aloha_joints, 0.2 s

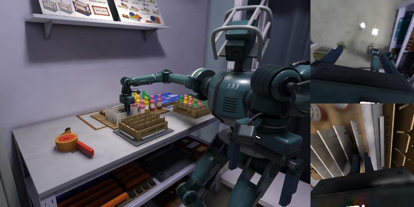R joints 86 87 -88 90 -91 88 -13, 388 -539 77, 0 -1 -100, -28 96 0, 13. L joints -24 122 28 95 119 -88 19, 426 406 239, 0 0 -100, 0 -100 0, 110. Torso joints 325. Base. Camera 774 610 512, -44 -85 -29, -89 46 0
[-0.421, 2.129, 0.491, 1.661, 2.073, -1.531, 0.333, 1.00, 1.501, 1.511, -1.542, 1.577, -1.581, 1.533, -0.218, 0.11, 0.325, 0.000, 0.000, 0.000]

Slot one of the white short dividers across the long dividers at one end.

[-0.421, 2.129, 0.491, 1.662, 2.073, -1.531, 0.333, 1.00, 1.501, 1.512, -1.541, 1.578, -1.580, 1.534, -0.218, 0.00, 0.325, 0.000, 0.000, 0.000]
